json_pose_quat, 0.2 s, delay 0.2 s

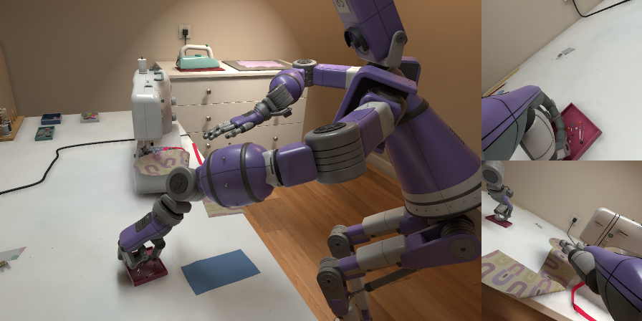R 492 141 842, 14 27 -95, 71 64 28, 29, tips 56 104 74, 27 143 96, 4 153 101, -18 145 97. L 500 620 745, 0 0 -100, -74 -67 0, 0, tips 18 -38 107, 20 -52 108, 7 -45 64, -10 -42 56. Camera 90 1083 1277, 34 -84 -42, -92 -40 4
{"right": {"position": [0.492, 0.141, 0.842], "rotation": [0.012, 0.396, 0.905, 0.152], "gripper": 0.029, "thumb": [0.056, 0.104, 0.074], "index": [0.027, 0.143, 0.096], "middle": [0.004, 0.153, 0.101], "ring": [-0.018, 0.145, 0.097]}, "left": {"position": [0.500, 0.620, 0.745], "rotation": [0.001, 0.914, -0.406, 0.000], "gripper": 0.000, "thumb": [0.018, -0.038, 0.107], "index": [0.020, -0.052, 0.108], "middle": [0.007, -0.045, 0.064], "ring": [-0.010, -0.042, 0.056]}}

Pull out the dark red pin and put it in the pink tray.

{"right": {"position": [0.470, 0.106, 0.854], "rotation": [0.015, 0.405, 0.902, 0.148], "thumb": [0.056, 0.104, 0.075], "ring": [-0.018, 0.145, 0.098]}, "left": {"position": [0.500, 0.620, 0.743], "rotation": [-0.001, 0.914, -0.405, 0.001], "thumb": [0.019, -0.044, 0.104], "index": [0.020, -0.047, 0.105], "middle": [0.007, -0.044, 0.064]}}
